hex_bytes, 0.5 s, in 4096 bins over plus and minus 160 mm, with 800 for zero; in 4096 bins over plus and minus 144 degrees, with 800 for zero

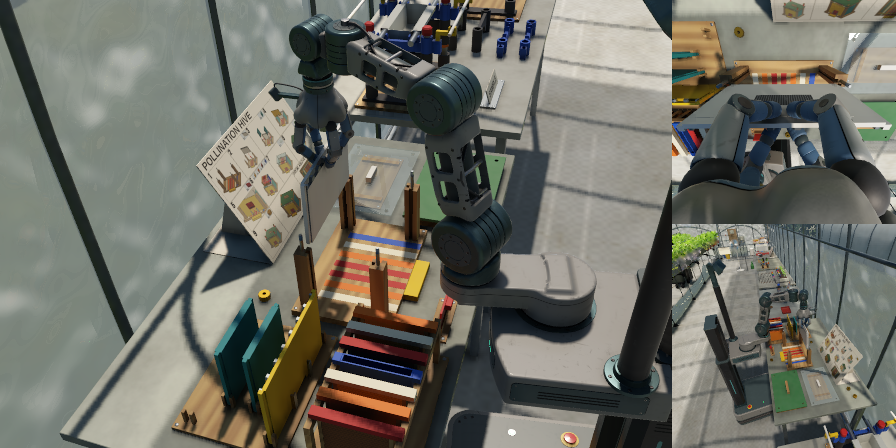R -77 762 1180, 0 100 0, 90 0 43, 17, tips 0 -18 156, 18 0 156, 0 19 156, -19 0 156. Base. Camera 1061, -4 62 78, 100 7 0

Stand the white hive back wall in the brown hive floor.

85E7A082F7F67E5801FC0800800800800800800800800800800800800800800800
